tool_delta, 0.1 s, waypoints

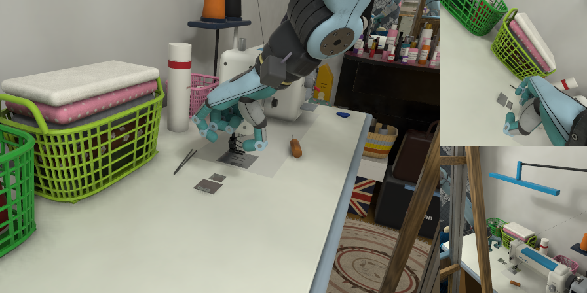R 32 228 537, 7 99 16, -91 -1 42, 27, tips 16 18 106, 16 77 107, 6 43 74, -10 40 66, -21 39 59. Camera 324, 3 39 92, 100 -7 0

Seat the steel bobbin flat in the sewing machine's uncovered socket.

done
